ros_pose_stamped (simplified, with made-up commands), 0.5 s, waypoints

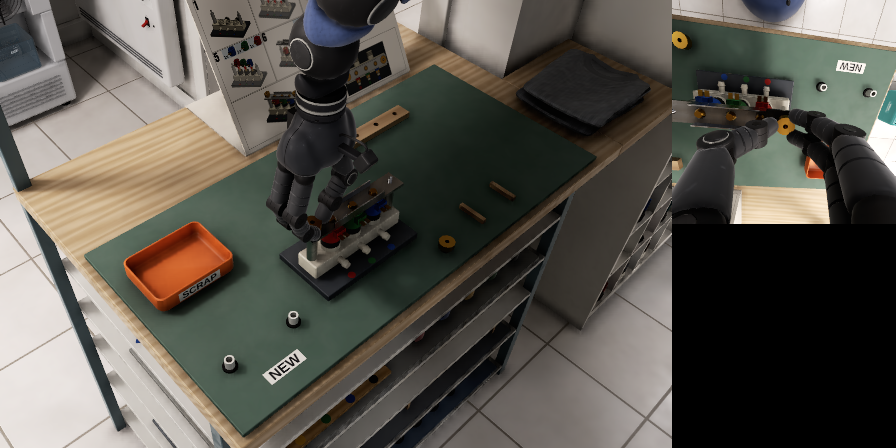R 731 58 127, 0 4 -100, 4 100 4, 11, tips 0 -19 176, 15 15 178, -15 15 177. Base. Camera 298 534 785, 44 -54 -72, -75 -66 4
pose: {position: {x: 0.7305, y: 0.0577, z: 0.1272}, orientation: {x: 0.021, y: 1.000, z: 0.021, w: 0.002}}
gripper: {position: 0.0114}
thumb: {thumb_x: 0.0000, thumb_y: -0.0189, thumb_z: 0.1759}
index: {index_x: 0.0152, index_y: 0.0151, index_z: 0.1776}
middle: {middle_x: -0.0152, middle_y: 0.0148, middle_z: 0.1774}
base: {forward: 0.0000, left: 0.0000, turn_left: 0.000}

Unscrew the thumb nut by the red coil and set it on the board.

pose: {position: {x: 0.7328, y: 0.0591, z: 0.1270}, orientation: {x: -0.461, y: 0.887, z: 0.020, w: -0.010}}
gripper: {position: 0.0000}
thumb: {thumb_x: 0.0000, thumb_y: -0.0010, thumb_z: 0.1680}
index: {index_x: 0.0152, index_y: 0.0026, index_z: 0.1727}
middle: {middle_x: -0.0152, middle_y: 0.0013, middle_z: 0.1717}
